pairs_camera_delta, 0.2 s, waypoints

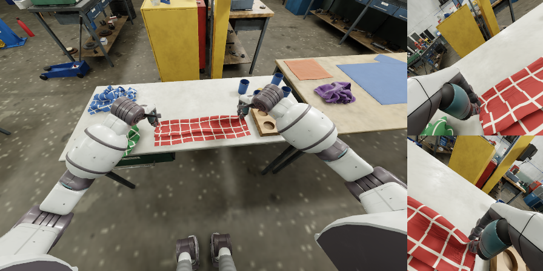R 216 -121 774, 1 53 85, -11 -84 53, 0, tips 23 46 153, 32 65 155, 6 61 154. L -265 -67 739, -1 54 84, 11 84 -53, 0, tips 20 -51 153, 29 -64 155, 6 -60 154. Base. Camera 1444, 0 -55 -84

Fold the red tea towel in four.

R: position x=+1 y=-2 z=-5 rotation rx=-0.1 ry=+0.0 rz=+0.0 thumb thumb_x=+2 thumb_y=+29 thumb_z=-12 index index_x=-4 index_y=-20 index_z=-9 middle middle_x=+0 middle_y=-8 middle_z=-5 | L: position x=+0 y=-1 z=-5 rotation rx=-0.1 ry=+0.0 rz=+0.0 thumb thumb_x=+1 thumb_y=+0 thumb_z=+0 index index_x=+1 index_y=+0 index_z=+0 middle middle_x=+0 middle_y=-4 middle_z=+1 | base forward=+0 left=+0 turn_left=+0.0
